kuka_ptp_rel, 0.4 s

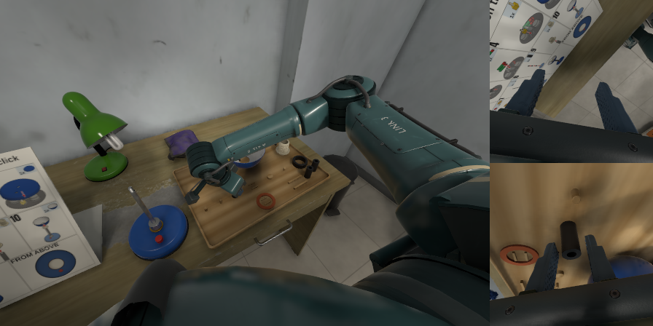R joints 88 23 -108 106 -113 92 144, 441 -128 47, 23 -36 -90, 85 53 1, 34. L joints 115 73 -88 109 105 -111 -20, 381 360 300, 1 0 -100, -86 -52 -1, 64. Torso joints 321. Base. Head -22 45. Camera 105 -30 502, 66 -26 -71, -37 -93 0

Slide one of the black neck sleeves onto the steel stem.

R: PTP_REL {A1 -0.03, A2 -0.03, A3 -0.04, A4 -0.05, A5 -0.03, A6 -0.01, A7 0.02}
R: GRIP(0.4)
